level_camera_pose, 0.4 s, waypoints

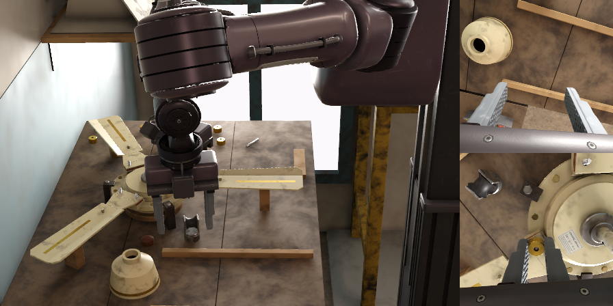R -112 783 1251, 0 100 0, -86 0 50, 18. L -95 718 1009, 0 100 1, 99 0 13, 67. Base. Camera 861, -2 50 86, 100 3 0
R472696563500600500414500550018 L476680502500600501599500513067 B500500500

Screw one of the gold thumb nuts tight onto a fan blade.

R472696563500600500479500598011
